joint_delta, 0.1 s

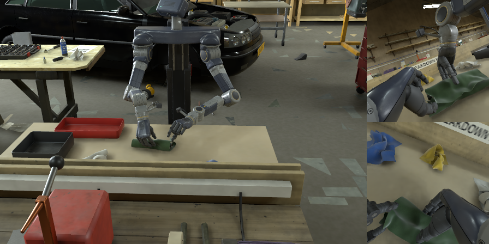R joints 6 56 -30 50 29 -75 30, 660 -86 855, -23 32 -92, 96 -10 -27, 41, tips 11 -7 124, 21 49 125, 4 48 126, -13 50 121, -27 49 109. L joints 39 37 -82 78 -41 -6 93, 620 1 876, 54 -51 -66, -68 19 -71, 36, tips 15 -11 124, 14 -82 125, 6 -43 74, -10 -40 66, -21 -39 60. Torso joints 560. Base. Camera 2276 159 1744, -90 -5 -43, -5 100 -1

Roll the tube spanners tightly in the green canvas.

R500500500500500500500499t500500500i500500500m500500500r500499500l500501500 L495522481507521477506499t500500500i500500500m500500500r500500501l501500500
